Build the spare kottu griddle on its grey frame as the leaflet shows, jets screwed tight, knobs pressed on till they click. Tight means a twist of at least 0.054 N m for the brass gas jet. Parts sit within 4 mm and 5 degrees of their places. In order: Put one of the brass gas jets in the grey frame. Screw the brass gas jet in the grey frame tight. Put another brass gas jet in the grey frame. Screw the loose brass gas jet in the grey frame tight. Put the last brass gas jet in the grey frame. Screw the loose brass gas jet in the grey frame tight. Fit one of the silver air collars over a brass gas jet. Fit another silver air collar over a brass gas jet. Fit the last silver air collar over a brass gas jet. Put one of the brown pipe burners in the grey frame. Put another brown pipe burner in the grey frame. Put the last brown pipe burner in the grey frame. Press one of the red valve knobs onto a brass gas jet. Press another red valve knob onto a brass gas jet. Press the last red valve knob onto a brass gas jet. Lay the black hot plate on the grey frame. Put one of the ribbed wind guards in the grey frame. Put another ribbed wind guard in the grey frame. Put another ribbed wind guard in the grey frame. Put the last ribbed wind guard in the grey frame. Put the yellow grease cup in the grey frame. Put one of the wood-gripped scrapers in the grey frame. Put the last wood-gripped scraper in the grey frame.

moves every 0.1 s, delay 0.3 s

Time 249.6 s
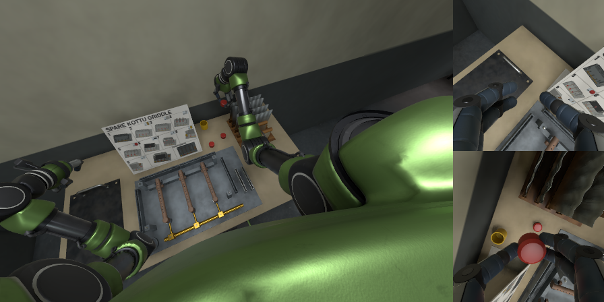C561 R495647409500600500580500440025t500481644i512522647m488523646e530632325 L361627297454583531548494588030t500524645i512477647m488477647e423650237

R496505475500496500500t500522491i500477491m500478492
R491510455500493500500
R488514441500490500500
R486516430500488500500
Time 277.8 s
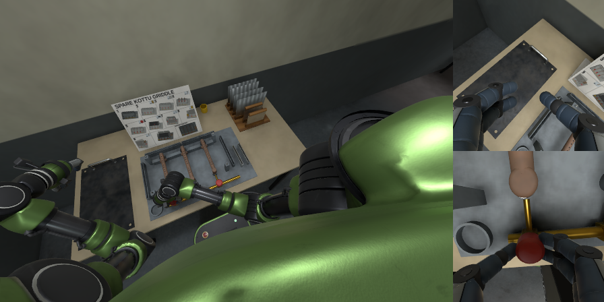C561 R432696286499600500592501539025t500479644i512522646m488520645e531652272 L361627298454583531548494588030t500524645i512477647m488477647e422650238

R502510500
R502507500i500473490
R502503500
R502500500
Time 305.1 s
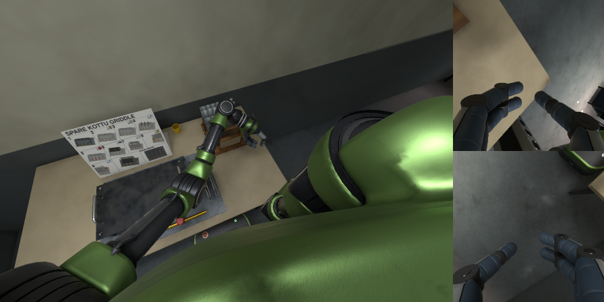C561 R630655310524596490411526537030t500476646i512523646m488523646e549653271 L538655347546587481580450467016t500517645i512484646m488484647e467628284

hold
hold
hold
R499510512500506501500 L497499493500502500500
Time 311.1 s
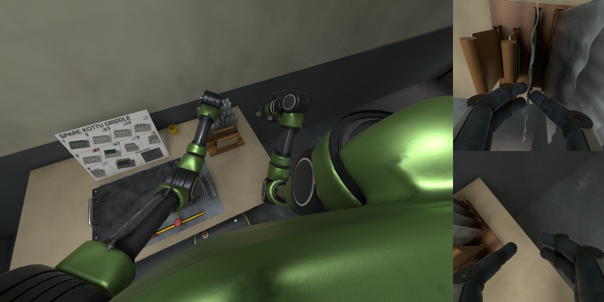C561 R551645378515590542598493479030t500476646i512523646m488523646e549651288 L492664390525597508463502593002t500510646i512491647m488491647e462626287

Lt500474484i500520489m500519489
L500497499t500473483i500521489m500521488
L500486498i500521489m500521488
L500473498
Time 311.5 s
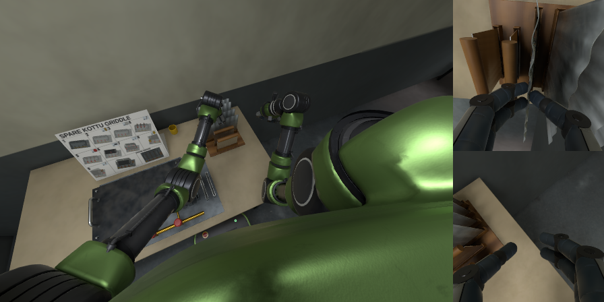C561 R551645378515590542598493479030t500476646i512523646m488523646e549651288 L492664391525597508463502593000t500508645i512492646m488493647e462626288

L500462497
L500455497
L500443497
L500432498
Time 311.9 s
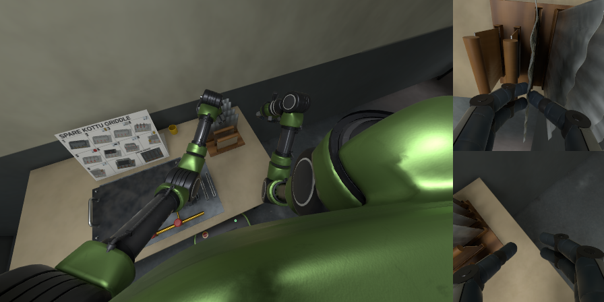C561 R551645378515590542598493479030t500476646i512523646m488523646e549651288 L492659390525597508463502593000t500507644i512493646m488493646e463625288

L499432499
L499443498
L499464498
hold
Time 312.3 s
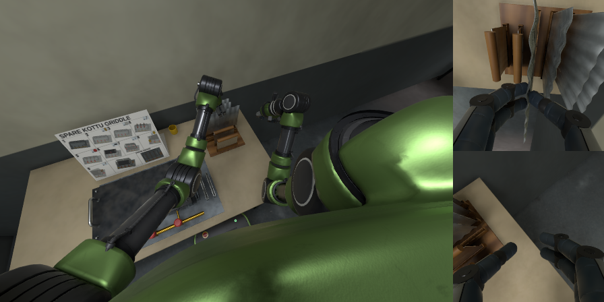C561 R551645378515590542598493479030t500476646i512523646m488523646e549651288 L493640390525597508463501593000t500507644i512493646m488493646e464620293

hold
hold
hold
B500504500
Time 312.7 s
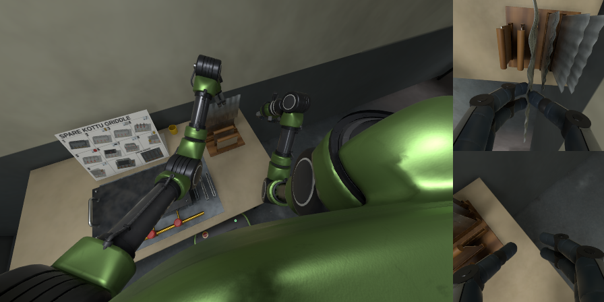C561 R551645378515590542598493479030t500476646i512523646m488523646e549651288 L492628390525597508463502593000t500507644i512493646m488493646e465616296

B501512500
B502521500
B503530500
B503538500
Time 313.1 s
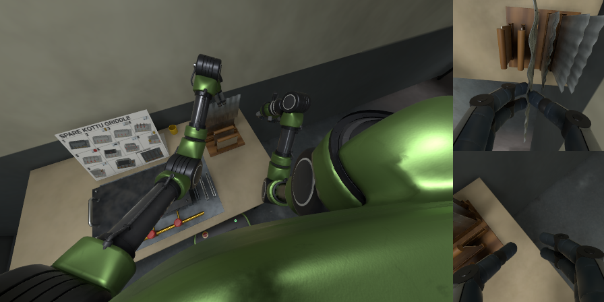C561 R551645378515590542598494479030t500476646i512523646m488523646e548651287 L492629390524597508463502593000t500507644i512493646m488493646e463616295

B504546499
B504552499
B505558499
R500499499 B505563500
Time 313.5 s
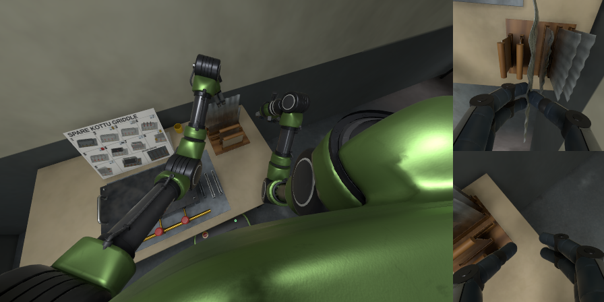C561 R550645378515590542598493480030t500476646i512523646m488523646e546651286 L492629390525597508463502593000t500507644i512493646m488493646e461616295

Lt500475485i500522488m500522488 B506568500
B506571499
B506574499
B506575499
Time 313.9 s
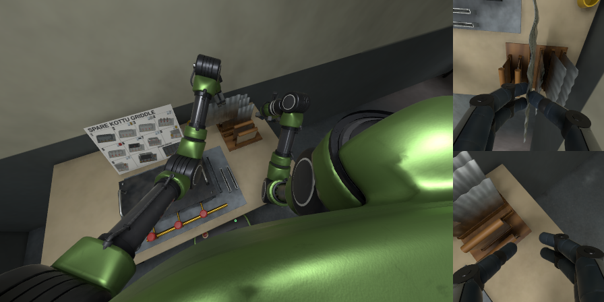C561 R551645378515590542598493479030t500476646i512523646m488523646e545651286 L492629390524597508463502593000t500507644i512493646m488493646e460616294

B506575500
B506573499
B505571499
B505567499
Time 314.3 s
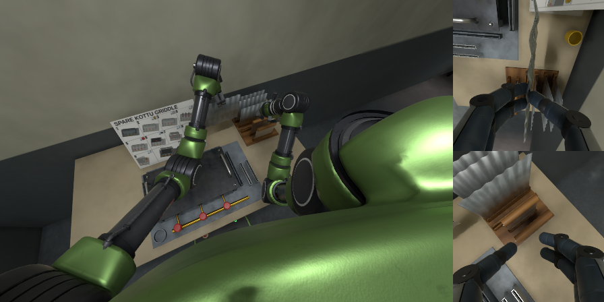C561 R551645378515590542598493479030t500476646i512523646m488523646e546651286 L492628390525597508463502593000t500507644i512493646m488493646e461616295

B505563500
B505558500
B505553500
B504546500
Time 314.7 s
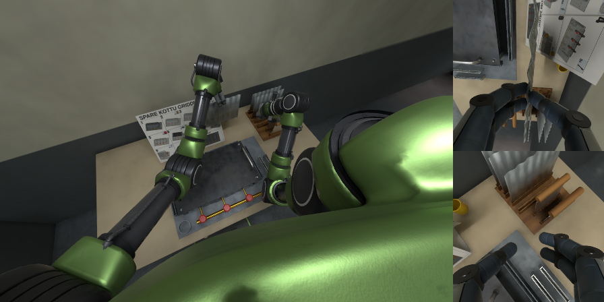C561 R552645379515590542598493479030t500476646i512523646m488523646e547651287 L493628390525597508463502593000t500507644i512493646m488493646e462616295

B503538500
B502530499
B502521499
B501512500
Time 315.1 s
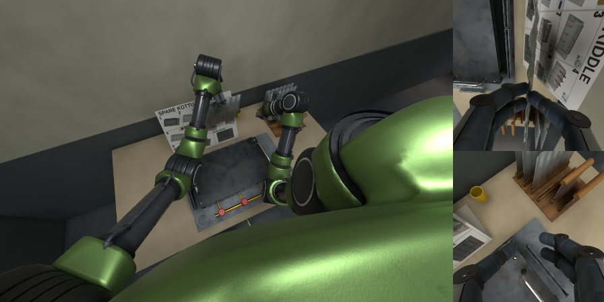C561 R552645379515590542598493479030t500476646i512523646m488523646e549651287 L493628390525597508463502593000t500507644i512493646m488493646e464616296

hold
hold
hold
hold
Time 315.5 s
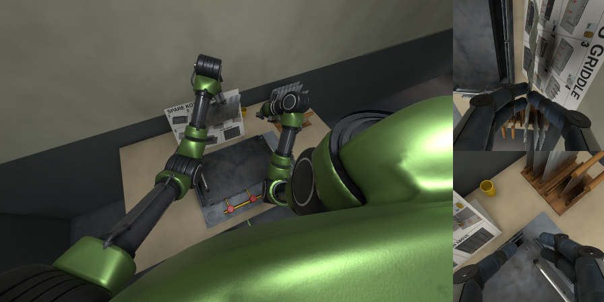C561 R552645379515590542598493479030t500476646i512523646m488523646e551651288 L493628390525597508463502593000t500507644i512493646m488493646e466616296

hold
hold
hold
hold
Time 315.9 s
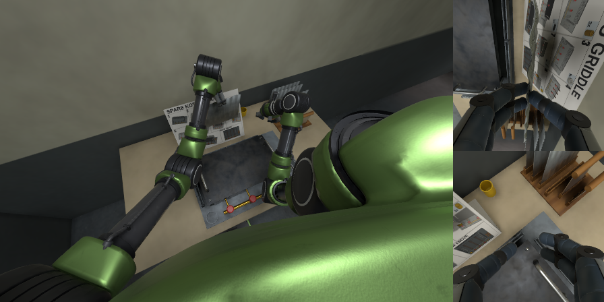C561 R551645378515590542598493479030t500476646i512523646m488523646e549651288 L492629390524597508463502593000t500507644i512493646m488493646e464616296

hold
hold
hold
Lt500476486m500522487
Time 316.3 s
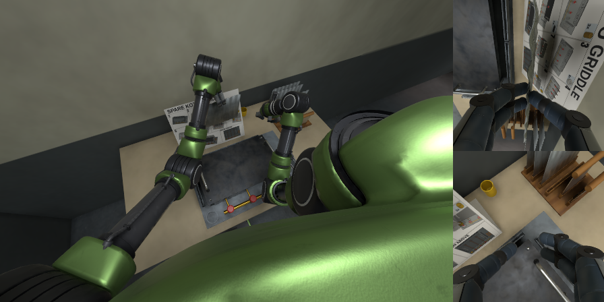C561 R551645378515590542598493479030t500476646i512523646m488523646e550651288 L492629390525597508463502593000t500507644i512493646m488493646e465616296

hold
L495503490
L490508480
L482516465499500499500
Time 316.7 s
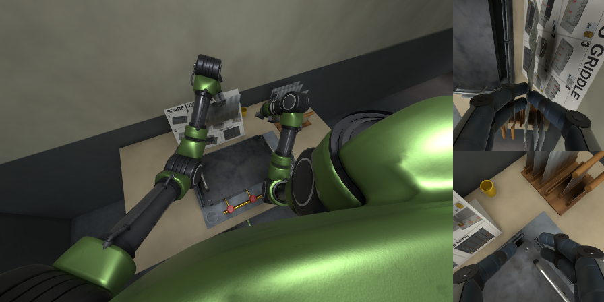C561 R551645378515590542598493479030t500476646i512523646m488523646e549651288 L492628390525597508463502593000t500507644i512493646m488493646e465616296

L475521455498499499500
L471527447
L470529445498499499500
L471532446498500499500
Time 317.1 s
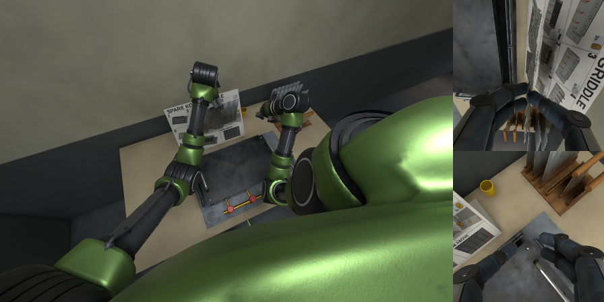C561 R551645378515590542598493479030t500476646i512523646m488523646e549651288 L488633381525596508463502593000t500507644i512493646m488493646e461625289

L473533449497500499500
L478533459
L485530470498500500500
L491521483
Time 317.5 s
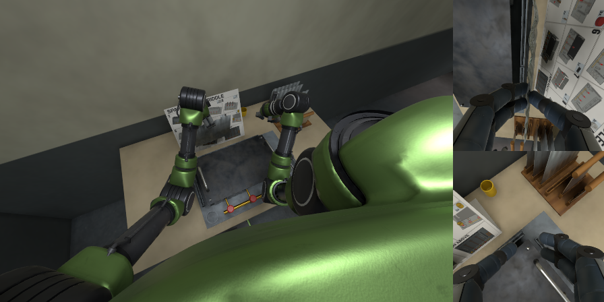C561 R551645379515590542598493479030t500476646i512523646m488523646e550651288 L478644363526596506462505592000t500507644i512493646m488493646e455638274

hold
hold
hold
L499499499
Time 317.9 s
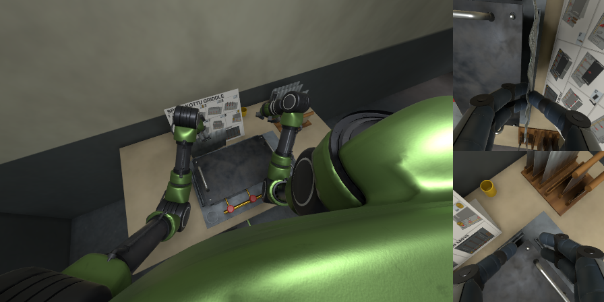C561 R551645379515590542598493479030t500476646i512523646m488523646e550651288 L474652356526596504462506592000t500507644i512493646m488493646e453644265

L499500499498501500500
L499501499497501499500
L499502500497501499500
L500504500498501499500
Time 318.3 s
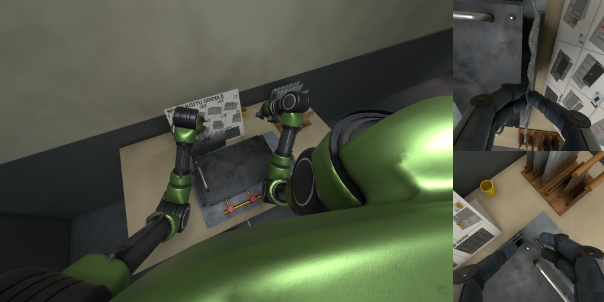C561 R551645379515590542598493479030t500476646i512523646m488523646e549651288 L474653356526596504462507592000t500507644i512493646m488493646e452643265

L500505499
L500506498
L499506498
L499506498
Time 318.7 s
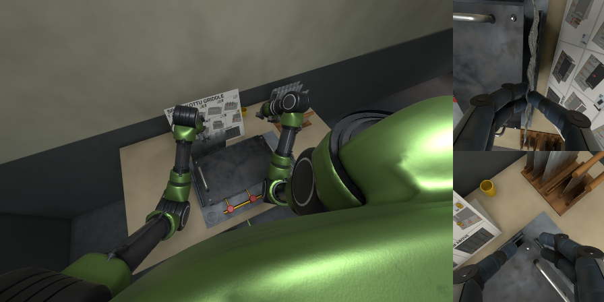C561 R551645379515590542598493479030t500476646i512523646m488523646e550651288 L474654356527596500463510592000t500507644i512493646m488493646e452643266

L499506499
L500506499
L500506499
L500506499
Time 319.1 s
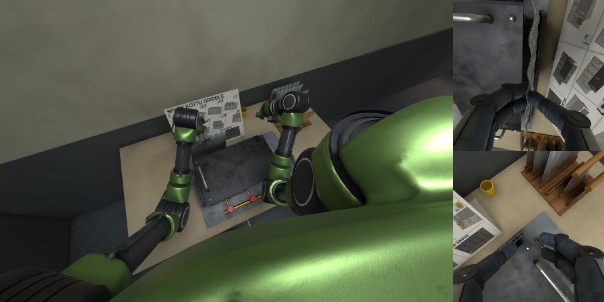C561 R551645379515590542598493479030t500476646i512523646m488523646e550651288 L474657356527596500463510592000t500507644i512493646m488493646e452644265

L499506498
L499506498
L499506498
L500506499
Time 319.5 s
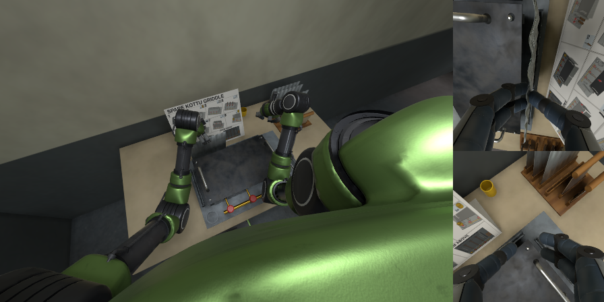C561 R551645379515590542598493479030t500476646i512523646m488523646e550651288 L474659356527596500463510593000t500507644i512493646m488493646e452644264

L500506499
L500506499
L499506498
L499506499
